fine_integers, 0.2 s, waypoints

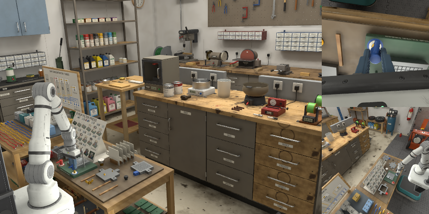R 349 224 81, 0 0 -100, -21 98 0, 20. Base. Camera -426 -1359 954, 68 68 -29, 70 -72 -5
34907,22356,8073,-3352,31221,55,2045,0,0,0

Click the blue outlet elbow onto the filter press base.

35046,22212,7273,-3261,31247,5,0,12,1,-1
